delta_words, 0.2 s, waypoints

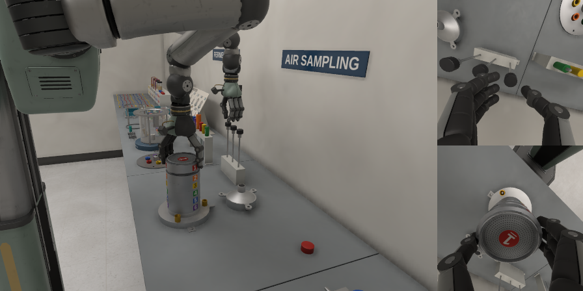R -109 331 832, 1 100 0, -90 0 44, 102, tips 0 -62 145, 23 53 147, 0 58 147, -23 53 147. L 52 272 1193, -1 100 0, -53 -1 84, 37, tips 0 29 145, 23 -27 147, 0 -27 146, -23 -27 147. Base. Camera 527, 1 32 95, 100 -2 0

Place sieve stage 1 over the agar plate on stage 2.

R down 8 tipaway 0 close 13t500502501i500499500m500499500r500499500 L right 0t500500500i500500500m500499500r500500500 B500500500
